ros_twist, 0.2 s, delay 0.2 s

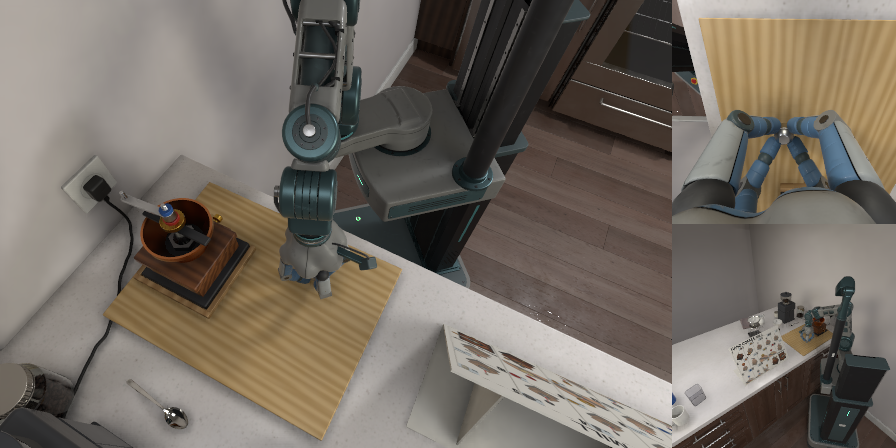R 331 329 962, 0 0 -100, 100 8 0, 20, tips 0 -19 157, 19 0 157, 0 20 158, -20 0 157. Base. Camera 377 648 1699, -13 -49 -87, -97 24 1

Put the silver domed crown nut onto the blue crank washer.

twist: {linear: {x: 0.106, y: -0.047, z: 0.117}, angular: {x: -0.01, y: -0.01, z: 1.80}}
gripper: {position: 0.005}
thumb: {thumb_x: 0.000, thumb_y: 0.000, thumb_z: 0.000}
index: {index_x: 0.000, index_y: 0.000, index_z: 0.000}
middle: {middle_x: 0.000, middle_y: 0.000, middle_z: 0.000}
ring: {ring_x: 0.000, ring_y: 0.000, ring_z: 0.000}
cmd_vel: {linear: {x: 0.000, y: 0.000}, angular: {z: 0.00}}
